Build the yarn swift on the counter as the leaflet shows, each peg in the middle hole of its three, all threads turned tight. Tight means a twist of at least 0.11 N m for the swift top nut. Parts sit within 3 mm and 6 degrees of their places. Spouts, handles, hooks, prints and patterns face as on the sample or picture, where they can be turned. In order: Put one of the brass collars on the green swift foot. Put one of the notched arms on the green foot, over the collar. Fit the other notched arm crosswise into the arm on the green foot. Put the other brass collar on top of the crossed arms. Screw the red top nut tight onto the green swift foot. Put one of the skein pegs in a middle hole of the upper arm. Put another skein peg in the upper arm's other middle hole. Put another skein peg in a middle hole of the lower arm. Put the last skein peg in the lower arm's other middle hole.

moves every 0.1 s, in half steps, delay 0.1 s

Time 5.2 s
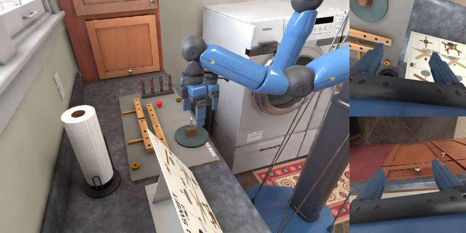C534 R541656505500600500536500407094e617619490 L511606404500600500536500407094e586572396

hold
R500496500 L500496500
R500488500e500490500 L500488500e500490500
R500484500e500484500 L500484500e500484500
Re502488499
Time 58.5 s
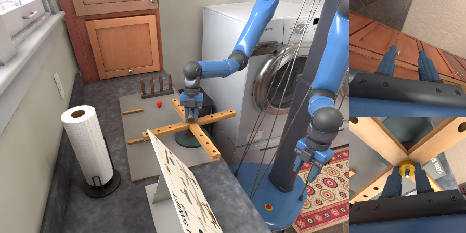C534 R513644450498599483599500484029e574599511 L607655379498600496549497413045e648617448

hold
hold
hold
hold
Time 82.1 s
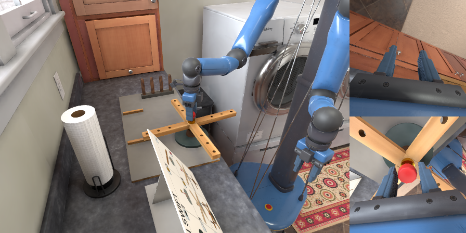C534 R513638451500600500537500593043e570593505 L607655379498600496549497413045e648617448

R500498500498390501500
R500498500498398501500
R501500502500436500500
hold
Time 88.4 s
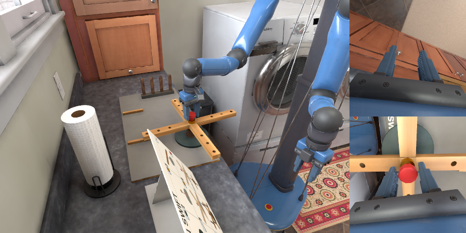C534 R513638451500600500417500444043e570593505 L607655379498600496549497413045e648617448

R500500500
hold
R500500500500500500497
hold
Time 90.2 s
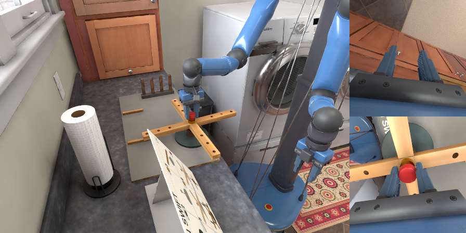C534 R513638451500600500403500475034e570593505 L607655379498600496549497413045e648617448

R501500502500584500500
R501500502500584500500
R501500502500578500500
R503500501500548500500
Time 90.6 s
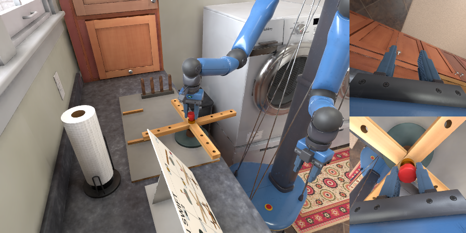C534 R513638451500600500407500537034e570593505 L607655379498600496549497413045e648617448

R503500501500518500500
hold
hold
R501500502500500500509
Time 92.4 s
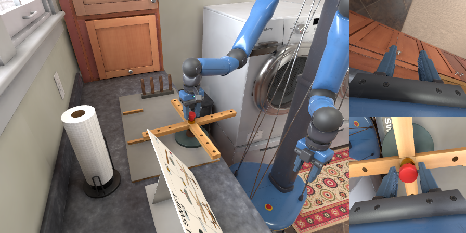C534 R513638451500600500412500452043e570593505 L607655379498600496549497413045e648617448

R501500502500406500500
R501500502500406500500
R500500500500406500500
R500498500500406500500
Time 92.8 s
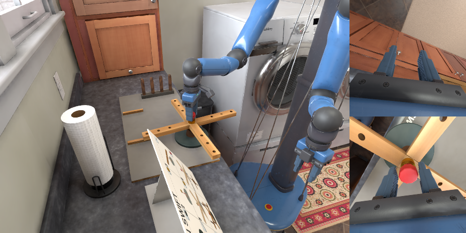C534 R513639451500600500465500406043e571593505 L607655379498600496549497413045e648617448

R500498500500406500500
R500500500500412500500
R500500500500444500500
hold
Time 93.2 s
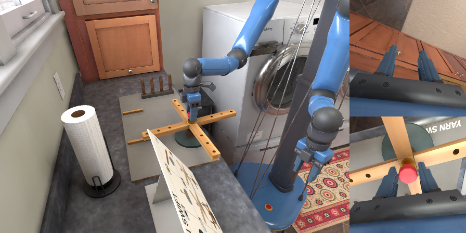C534 R513638451500600500530500405043e570593505 L607655379498600496549497413045e648617448

hold
hold
R500500500500500500497
hold
hold
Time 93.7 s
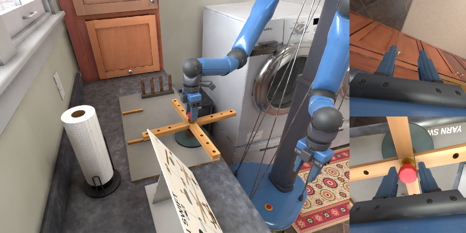C534 R513638451500600500534500406043e570593505 L607655379498600496549497413045e648617448

R501498502500500500497
hold
R500500500500500500497
hold
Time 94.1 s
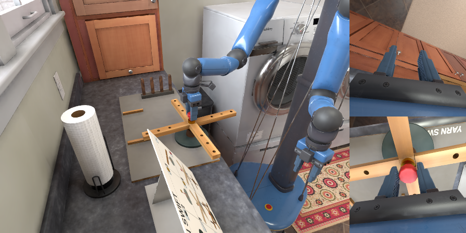C534 R513638451500600500534500406035e570593506 L607655379498600496549497413045e648617448

R500500500500500500497
hold
R500500500500500500497
R500500500500522500500
R500500500500560500497
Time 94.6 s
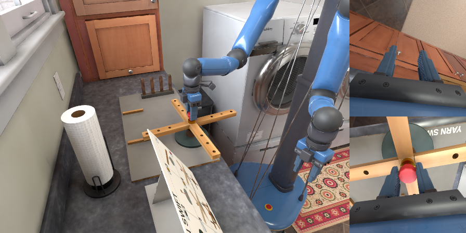C534 R513638451500600500532500405034e570593505 L607655379498600496549497413045e648617448

R500500500500586500500
R500500500500594500500
R501500502500594500500
R501500502500594500500
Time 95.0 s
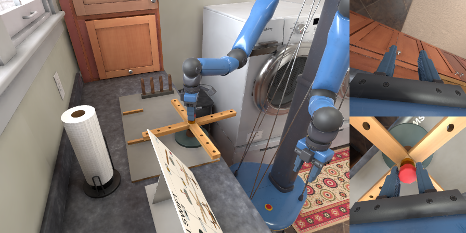C534 R513638451500600500478500402034e570593505 L607655379498600496549497413045e648617448

R501500502500594500500
R501500502500594500500
R501500502500596500500
R499500503500598500500
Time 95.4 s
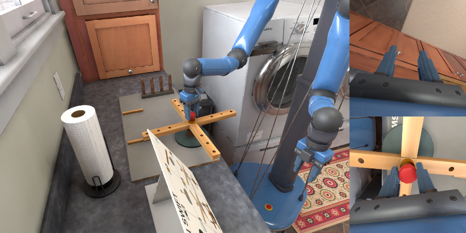C534 R513638451499600500415499447035e570593505 L607655379498600496549497413045e648617448

R500500504500596500500
R502500504500598500500
R503500501500598500500
R503500501499598498500
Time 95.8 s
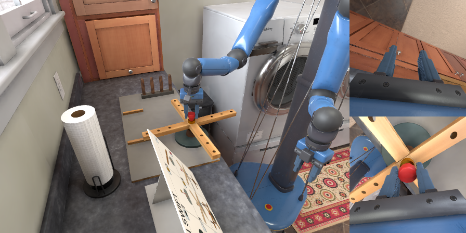C534 R513638451499600500401499515035e571593505 L607655379498600496549497413045e648617448

R502500499499578498500
R500500500500540500500
hold
hold
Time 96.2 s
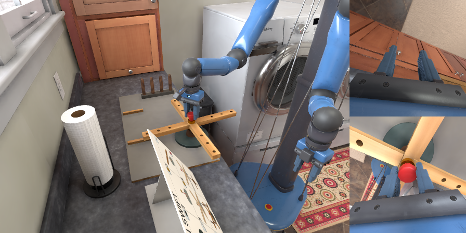C534 R513638451500600500416500555034e570593505 L607655379498600496549497413045e648617448

R500500500500504500509
hold
hold
hold
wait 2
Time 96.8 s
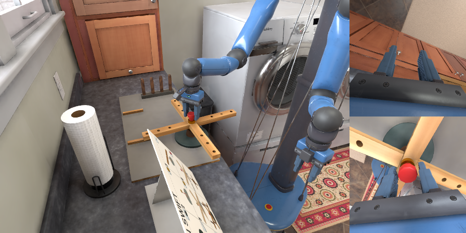C534 R513639451500600500417500556043e570593505 L607655379498600496549497413045e648617448

R501500502500500500500
hold
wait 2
R502498499500454500500
R502498499500410500500
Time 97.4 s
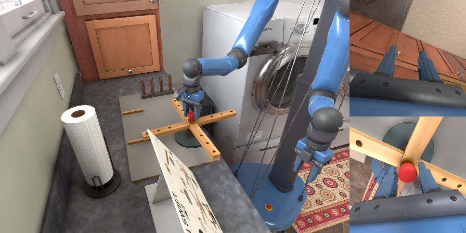C534 R513639452500600500417500556043e570593506 L607655379498600496549497413045e648617448

R500500500500394500500
R500498500500400500500
R500482500500436500500
R496468505500476500500
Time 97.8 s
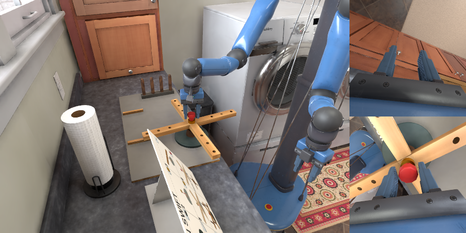C534 R513638451500600500401500487043e570593505 L607655379498600496549497413045e648617448

R475468529505486502500
R451476558511480503500
R440484579514474504500
R440490591514470506500
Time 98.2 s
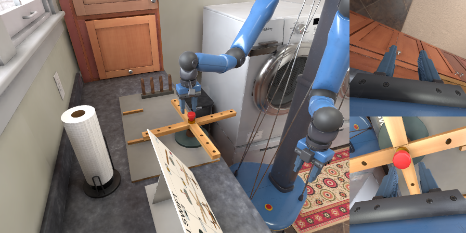C534 R509633455499600502404500472043e567592506 L607655379497600496549497413045e648617448

R443492598514470506500
R449492600515470508500
R454494601514470509500
R460494603514470509500
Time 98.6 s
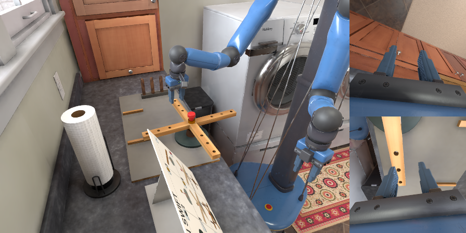C534 R495630478492599513414500449043e564593513 L607655379498600496549497413045e648617448

R463494606515470510500
R467494604513468511500
R472496605511468512500
R475496606511470512500
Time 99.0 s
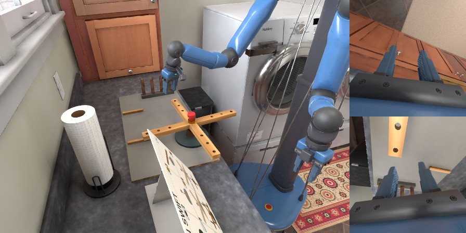C534 R487629501481596519428500430043e566599523 L607655379498600496549497413045e648617448

R480496608511470512500
R485496608511470512500
R489496608509470513500
R493496606508470514500
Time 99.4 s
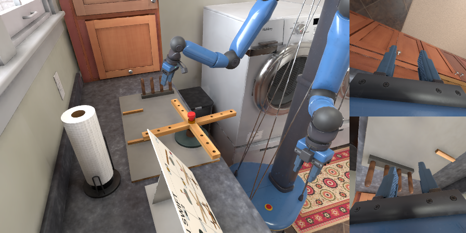C534 R482628525467592521446500416043e572605534 L607655379498600496549497413045e648617448

R497498606508468516500
R503500605507470517500
R509502597506472515500
R513504588505474513500
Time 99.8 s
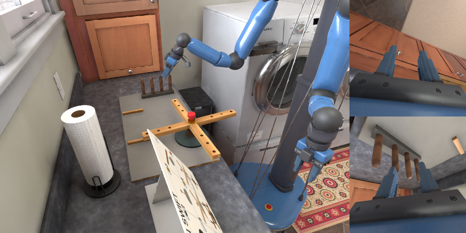C534 R481628548452587516468499405043e582611545 L607655379498600496549497413045e648617448

R512508566503480510500
R511508542501486506500
R505506518502494504500
R500502504
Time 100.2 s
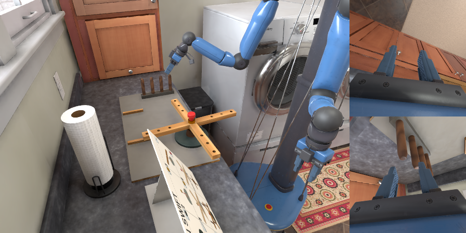C534 R484629563444583510482499402043e589613550 L607655379497600496549497413045e648617448

hold
R500500500500500500500
hold
hold
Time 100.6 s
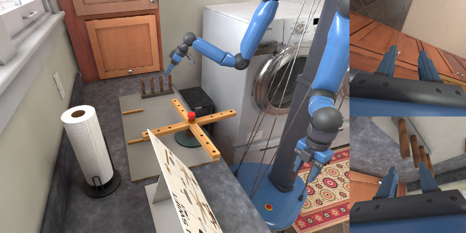C534 R484630564443582509484500401043e590614550 L607655379498600496549497413045e648617448

R500510500
R499522498
R499532498
R500538500
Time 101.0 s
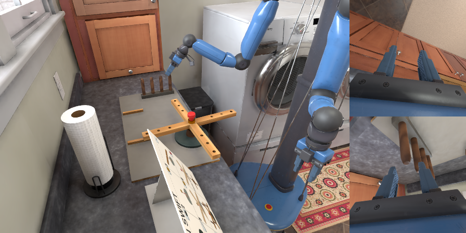C534 R484633564443582509484500401043e591614550 L607655379498600496549497413045e648617448

R502540499
R502538499
R500532500
R500524500
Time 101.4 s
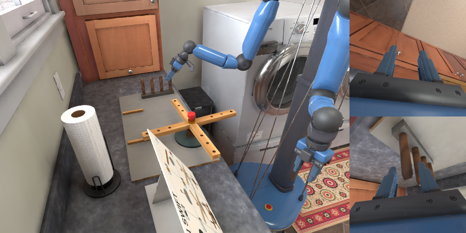C534 R484642564443582509484500401043e594615550 L607655379498600496549497413045e648617448

R500514500
R500504500
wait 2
R501500502500500500460
R501500502500500500460
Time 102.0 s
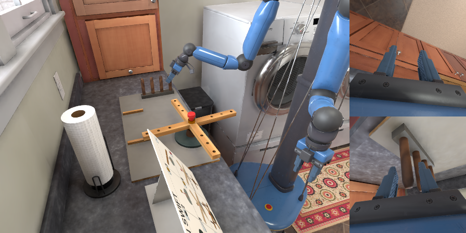C534 R484644564443582509484500401043e594615550 L607655379498600496549497413045e648617448

R502500499500500500460
R502498499500500500465
R500498500
hold
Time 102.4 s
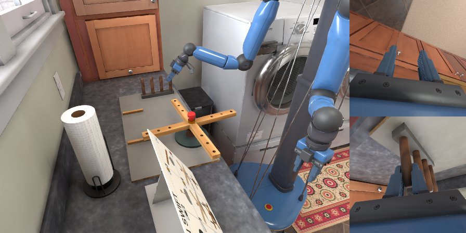C534 R484644564443582510484500401020e595615550 L607655379498600496549497413045e648617448

hold
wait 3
R500488500
R502474499
R507466492500498500500
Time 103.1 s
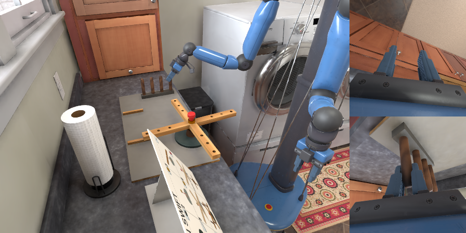C534 R484642564443582509484500401019e594615550 L607655379498600496549497413045e648617448

R514466479500496500500
R529470453499492498500
R543476432499490498500
R552480418500488500500
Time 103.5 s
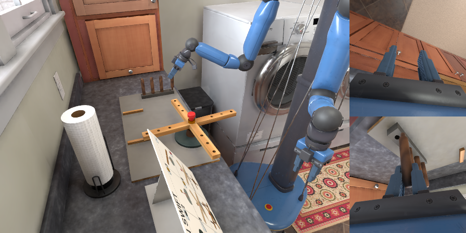C534 R488636557443582507488500401019e596615549 L607655379498600496549497413045e648617448

R553480413500486500500
R555480412498486501500
R554480415498486501500
R554480415500486500500
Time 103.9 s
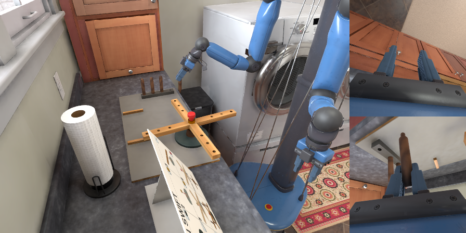C534 R500631538442582502497500400019e605617546 L607655379498600496549497413045e648617448

R555480412500486500500
R555480412500486500500
R555480412499486498500
R555480412499486498500
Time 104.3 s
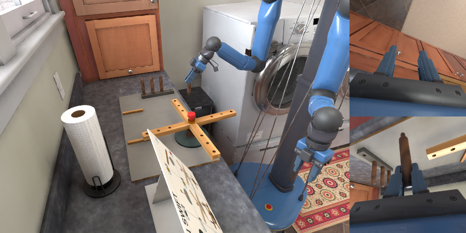C534 R513627519442582496508500400019e611617546 L607655379498600496549497413045e648617448

R553480413500486500500
R555480412498486501500
R555482412497486499500
R555482412499486498500
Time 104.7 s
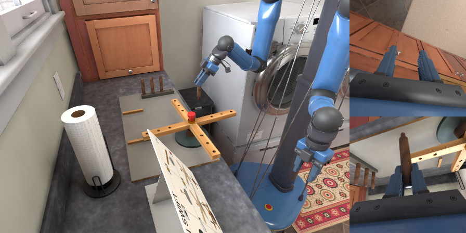C534 R525623500443582490518500402019e613617546 L607655379498600496549497413045e648617448

R554484410500488500500
R556486409500486500500
R557488411500486500500
R553492416499488498500
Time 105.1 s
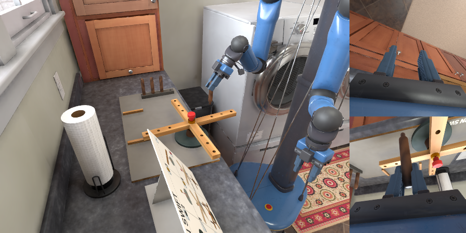C534 R537619480444582485527501404019e610617542 L607655379498600496549497413045e648617448

R546496425499488498500
R534502445498490501500
R521506464498494501500
R511506483
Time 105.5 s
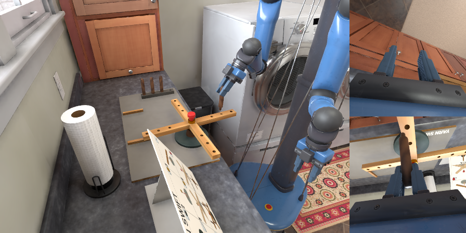C534 R546619466445581480534500406019e609616536 L607655379498600496549497413045e648617448

R504502495
hold
hold
R499508498
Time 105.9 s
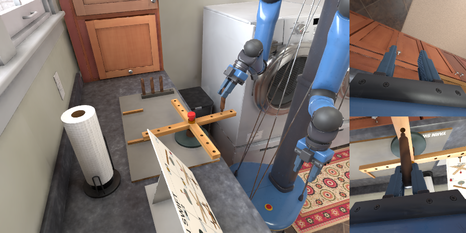C534 R547620464446582480535500406019e609616535 L607655379498600496549497413045e648617448

R501516497
R502520499
R503520501
R505522502498498505500
